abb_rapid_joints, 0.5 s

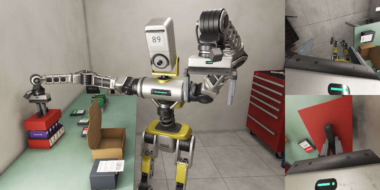R joints -31 98 33 52 -85 96 -54, 322 -687 194, 0 0 -100, 36 -93 0, 16. L joints 142 24 -131 49 -47 111 -165, 490 276 452, 0 0 -100, 0 -100 0, 110. Torso joints 441. Base. Camera 1050 326 635, -86 -40 -30, -41 91 -3
T_ROB_R: MoveAbsJ [-31.2,98.5,33.1,52.5,-85.3,95.8,-53.8], vmax, fine, tool0;
T_ROB_R: g_MoveTo 15.7;
T_ROB_L: MoveAbsJ [142.1,24.4,-130.9,48.8,-46.6,110.8,-164.7], vmax, fine, tool0;
T_ROB_L: g_MoveTo 110.0;
Set_torso [440.6];
Set_base [0.0,0.0,0.0];

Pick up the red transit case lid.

T_ROB_R: MoveAbsJ [-35.0,96.0,30.4,54.8,-83.3,89.1,-52.5], vmax, fine, tool0;
T_ROB_R: g_MoveTo 7.2;
T_ROB_L: MoveAbsJ [142.1,24.5,-130.9,48.9,-46.7,110.7,-164.8], vmax, fine, tool0;
Set_base [-0.1,0.1,0.0];
